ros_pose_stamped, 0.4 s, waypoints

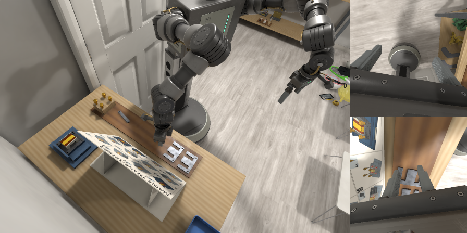R 426 -487 97, 0 0 -100, -71 70 0, 37. L 611 70 280, 0 0 -100, 0 -100 0, 110. Base. Camera 785 -710 901, -45 36 -82, 54 84 7
right_pose: {position: {x: 0.4257, y: -0.4870, z: 0.0974}, orientation: {x: 0.386, y: -0.923, z: 0.001, w: 0.002}}
right_gripper: {position: 0.0365}
left_pose: {position: {x: 0.6112, y: 0.0702, z: 0.2796}, orientation: {x: -1.000, y: 0.000, z: 0.000, w: 0.000}}
left_gripper: {position: 0.1100}
base: {forward: 0.0000, left: 0.0000, turn_left: 0.000}

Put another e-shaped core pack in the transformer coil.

right_pose: {position: {x: 0.4789, y: -0.4451, z: 0.0599}, orientation: {x: 0.182, y: -0.983, z: -0.002, w: 0.000}}
left_pose: {position: {x: 0.6111, y: 0.0706, z: 0.2793}, orientation: {x: -1.000, y: 0.000, z: 0.000, w: 0.000}}
base: {forward: -0.0003, left: 0.0000, turn_left: 0.001}
